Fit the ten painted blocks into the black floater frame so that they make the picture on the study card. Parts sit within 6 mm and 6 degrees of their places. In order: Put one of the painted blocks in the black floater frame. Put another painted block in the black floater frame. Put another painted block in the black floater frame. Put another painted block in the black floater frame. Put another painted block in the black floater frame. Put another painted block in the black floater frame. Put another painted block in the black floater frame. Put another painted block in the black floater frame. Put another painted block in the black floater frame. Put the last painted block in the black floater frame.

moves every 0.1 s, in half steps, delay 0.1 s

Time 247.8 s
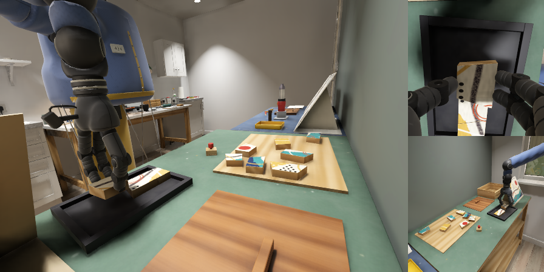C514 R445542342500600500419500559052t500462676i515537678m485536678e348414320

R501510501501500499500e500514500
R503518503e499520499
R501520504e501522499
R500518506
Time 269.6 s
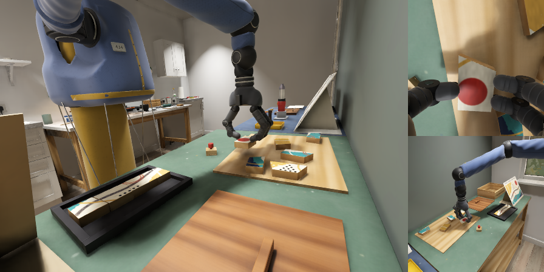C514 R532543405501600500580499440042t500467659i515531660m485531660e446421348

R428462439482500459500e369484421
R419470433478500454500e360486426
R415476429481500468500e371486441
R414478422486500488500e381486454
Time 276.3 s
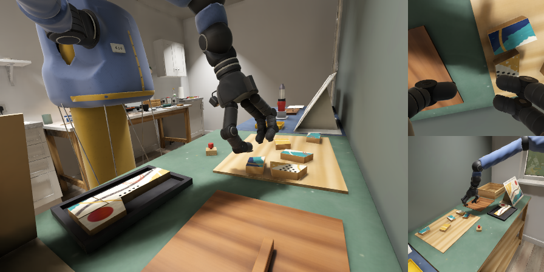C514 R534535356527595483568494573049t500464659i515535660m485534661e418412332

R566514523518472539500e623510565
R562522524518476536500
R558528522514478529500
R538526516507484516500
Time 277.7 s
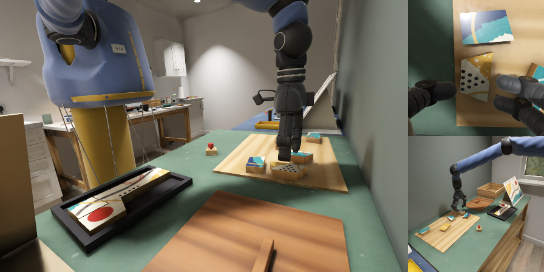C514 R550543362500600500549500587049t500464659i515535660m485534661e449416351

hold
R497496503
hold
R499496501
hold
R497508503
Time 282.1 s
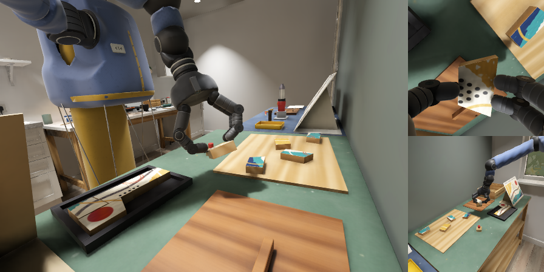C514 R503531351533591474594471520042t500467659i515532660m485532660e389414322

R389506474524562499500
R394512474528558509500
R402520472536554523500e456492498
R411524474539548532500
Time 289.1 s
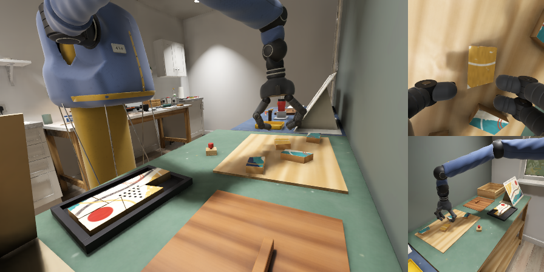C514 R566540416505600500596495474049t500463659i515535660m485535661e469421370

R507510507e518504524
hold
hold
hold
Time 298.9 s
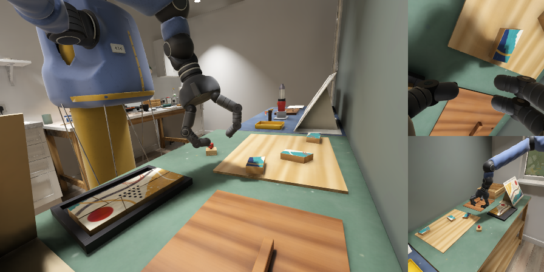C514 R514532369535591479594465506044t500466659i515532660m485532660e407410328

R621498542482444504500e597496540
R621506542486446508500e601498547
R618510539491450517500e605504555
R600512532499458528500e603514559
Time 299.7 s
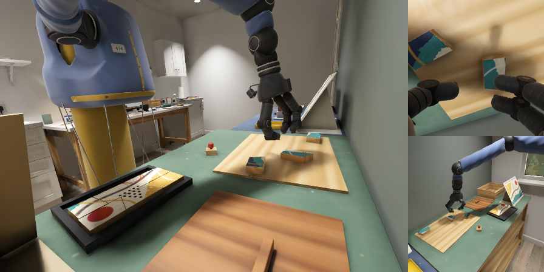C514 R557536382517598494576491564044t500466659i515533660m485532660e448410351

R543528517507484521500
R524524510501490510500
R508512503
R500502503500498500500
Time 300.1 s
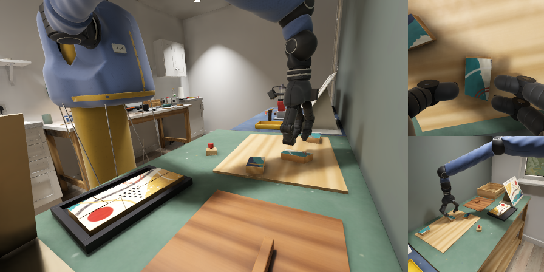C514 R566543386500600500568500573044t500466659i515533660m485532660e465415367

hold
hold
R500512503499502499500
R500526503
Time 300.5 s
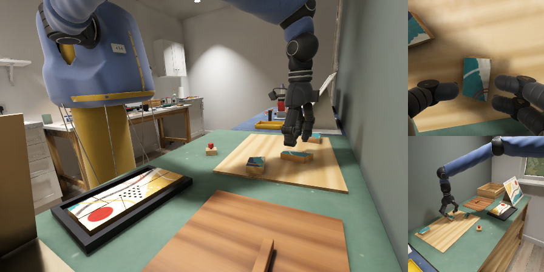C514 R566543386500600501567500574044t500466659i515533660m485532660e466416368

R498532504497502500500
R500526503
R500518503
R499512501
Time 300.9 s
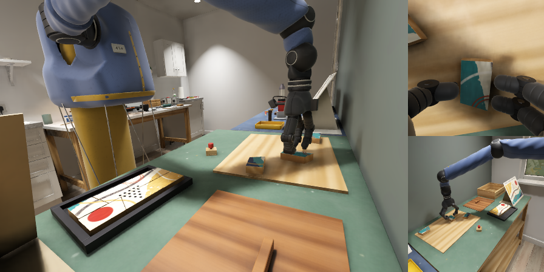C514 R567551386500600499568501573044t500466659i515533660m485532660e467421369

hold
hold
Rt500505500i500496500m500496500
Rt500506500i500495500m500495500
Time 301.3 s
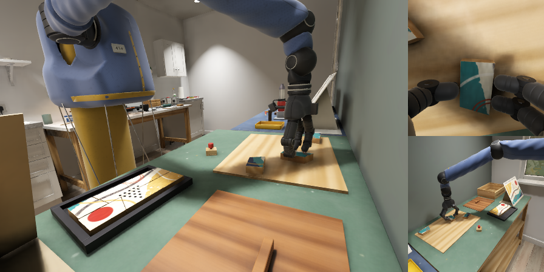C514 R567552386500600499568501573044t500466659i515533660m485532660e467421369

Ri500495500
Rt500499500i500499500m500500501
Rt500501498i500499499m500499499
Rt500503498i500498499m500497499
Rt500502499m500498499
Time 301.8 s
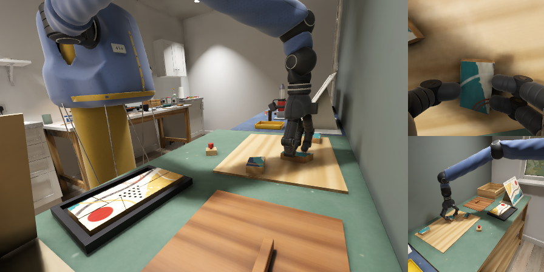C514 R567552386500600499568501573037t500469658i515529660m485529660e467421369

R497492503t500503499i500497499m500497499
R497484503t500504499
R500472503t500505498i500496499m500496499
R500466503
R500476503t500506498i500495499m500495499
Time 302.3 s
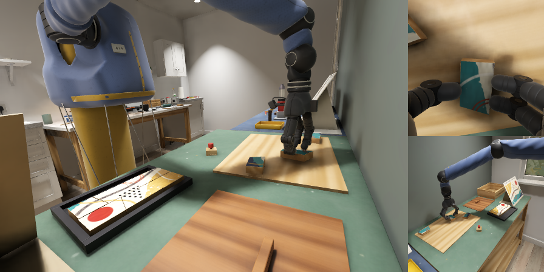C514 R566549386500600499568501573037t500470659i515529660m485529660e467420368

Rm500495498
R499496501
hold
hold
hold
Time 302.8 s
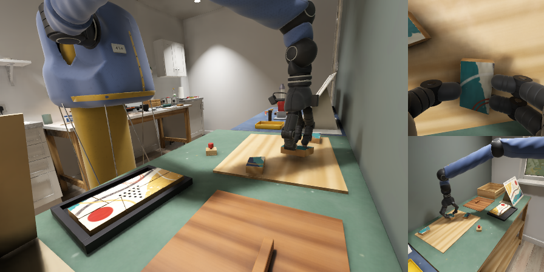C514 R567547386500600499568501573036t500470659i515529660m485529660e467418368

R487480501500502497500
R475464499499506496500
R456458495496512484500
R442464497491516473500
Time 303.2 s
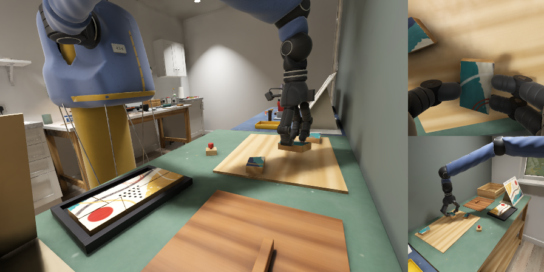C514 R563542386503600498570499571036t500470659i515529660m485529660e463416364

R431468494489518466500e397478413
R424472496491522462500e390478417
R417478497492524457500e384496420
R401480495497530465500e387508428
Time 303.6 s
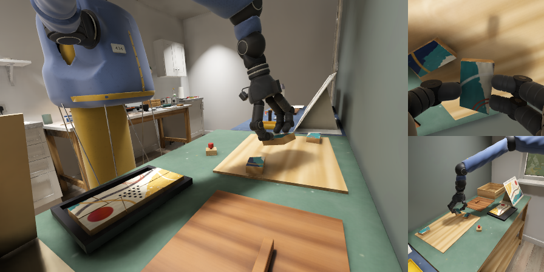C514 R549536383528595488578484560036t500470659i515528660m485528660e441410346

R383480490503538477500e391510438
R373482486512544489500e398510448
R370486486516546496500e402508455
R369492484517548498500e405510461
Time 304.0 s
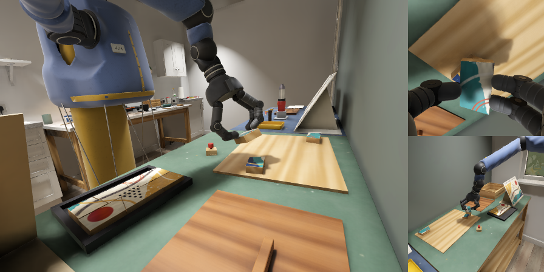C514 R520532380538590481590468530036t500470659i515528660m485528660e412411330

R370496486517548498500e403510465
R372500484516548499500e409510471
R370502483514548500500e407508475
R370506483516548502500e404512478
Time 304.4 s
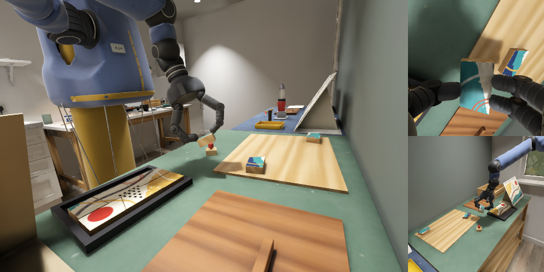C514 R495532377535591479593464496036t500470659i515528660m485528660e396412324

R372512484517546506500t500507497i500495498e401520481
R376516483522544517500e413512487
R382524483532542533500e425508491
R399528484533534538500e439508494
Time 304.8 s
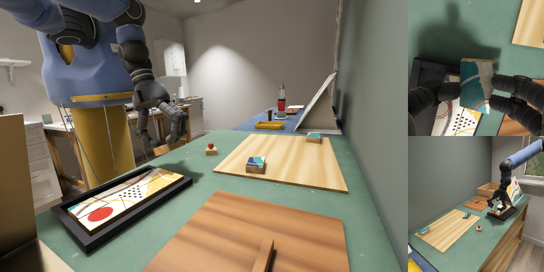C514 R467535373522596484588473461036t500470659i515528660m485529660e376415320

R417532485528526532500
R441532490518520522500
R465528495510512513500
R483518500504506507500
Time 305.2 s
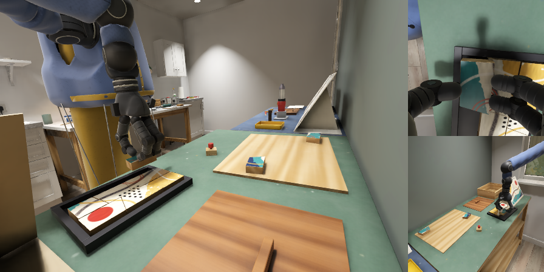C514 R451542371502600499582498442036t500470659i515528660m485529660e364418319

hold
hold
R500498503e492514500
R500504503e490516498
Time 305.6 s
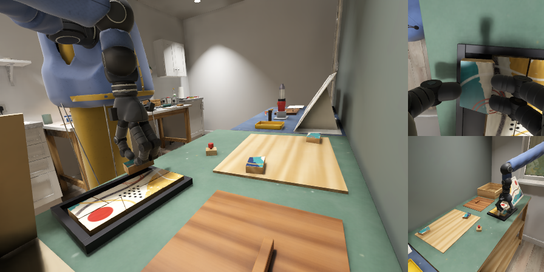C514 R450544370500600500581500441036t500470659i515528660m485529660e364419319

R498510504e496510498
R501510504
R501512504
R503508503
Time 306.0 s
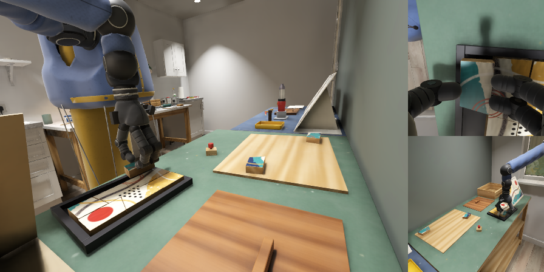C514 R450547371500600500581500441036t500470659i515528660m485529660e365421319

R503502500
R503500500
R501502501
R500506503
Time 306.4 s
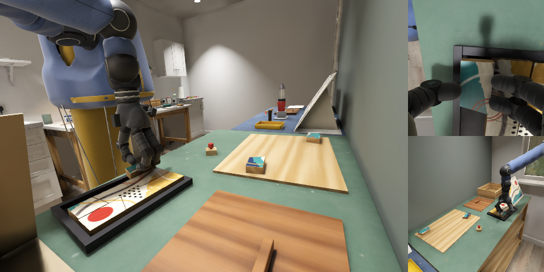C514 R451548370500600500581500441036t500470659i515528660m485529660e366421319

R501510504
R501510504
R500506506
hold
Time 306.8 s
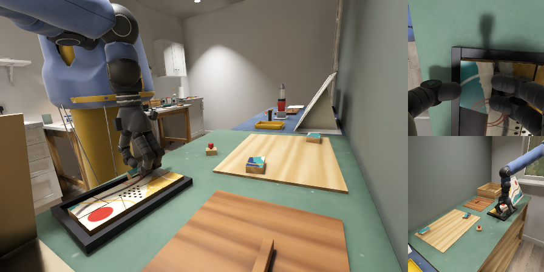C514 R451551371500600500581501441036t500470659i515528660m485529660e367422319

hold
hold
Rt500504499i500497499m500497500
Rt500501500i500499500m500499500
Rt500498500i500502500m500502500
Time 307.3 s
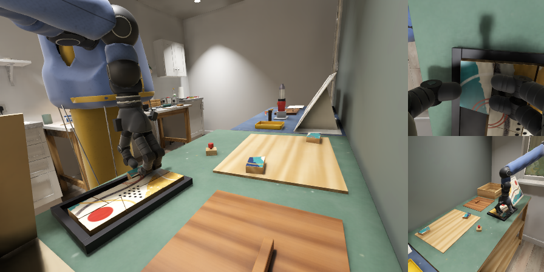C514 R451551371500600500581500441036t500470659i515528660m485529660e367423319

Rt500497500i500503500m500503500
Rt500496500i500504500m500504500
hold
hold
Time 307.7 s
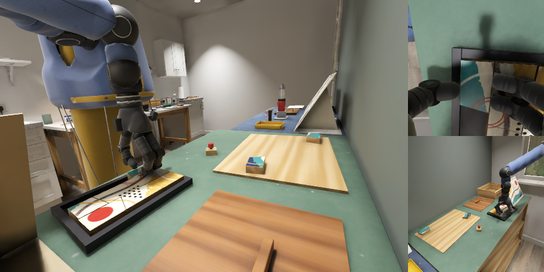C514 R451551371500600500581500441042t500467659i515532661m485531660e367423319

hold
Rt500500499
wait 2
R500492503
R500484503
R508472506499500499500
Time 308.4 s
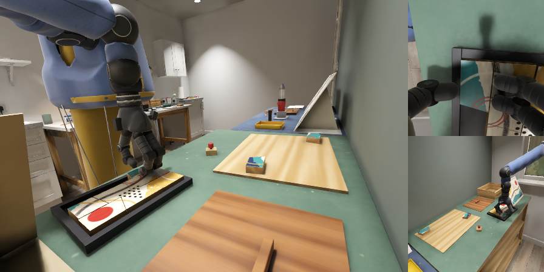C514 R451550371500600500581500441044t500466658i515532661m485532660e367422319

R522462512496500496500
R546454522489500486500
R571452534478500474500e545482504
R591458543474500464500e565484507
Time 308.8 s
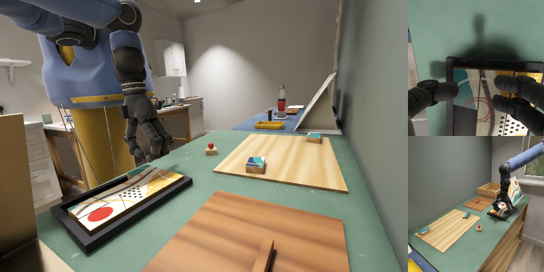C514 R459542374508600494580491441044t500466658i515533661m485532660e369420319

R605462549474498458500e579494510
R612468551484498469500e586494515
R618476551496498482500e594490520
R622480549503498489500
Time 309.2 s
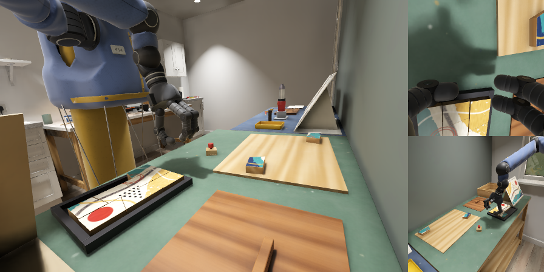C514 R482535383531593480575464445044t500466658i515533661m485533660e389417322

R623480551503496492500
R622486549504496493500
R622488549504496493500e584500533
R621492551503496492500e585504537
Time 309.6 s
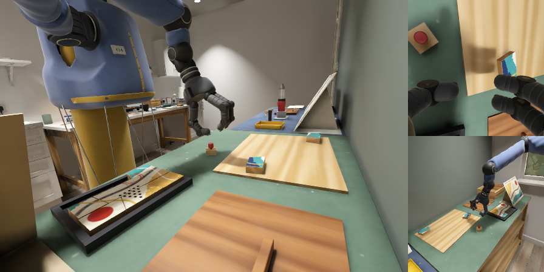C514 R510532394535592484575462445044t500466658i515533661m485533660e411415329

R623490551503498492500e583506540
R623496551503498492500e578516541
R622498549503496492500e574518543
R622500549503496492500e577518548
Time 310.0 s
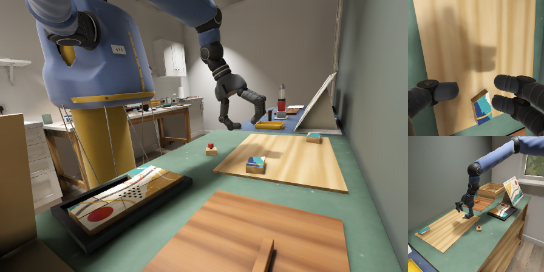C514 R537531404540591487574459446044t500466658i515533661m485533660e432415339

R622500549503498492500e574520551
R622504549503498492500e571522554
R621506548504496493500e571524557
R621510548504498499500e576528568
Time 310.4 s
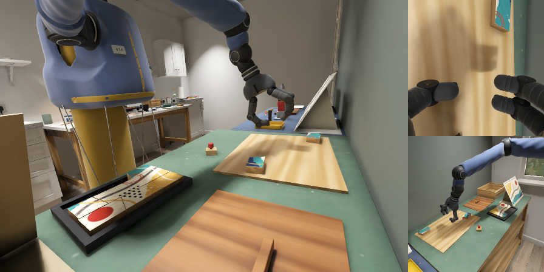C514 R564532415544589490573458446044t500466658i515533661m485533660e450418351

R618510545504498507500e584528582
R595512536505498517500e582532585
R569510526506498527500
R555508517506500533500
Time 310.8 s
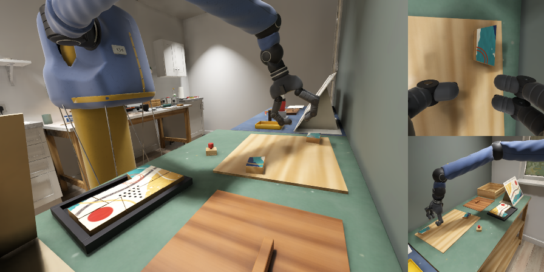C514 R587535423535593494578467446044t500466658i515533661m485533660e468423369

R551508518504500533500
R543508519504500527500
R535508516502500520500
R528510512500500517500
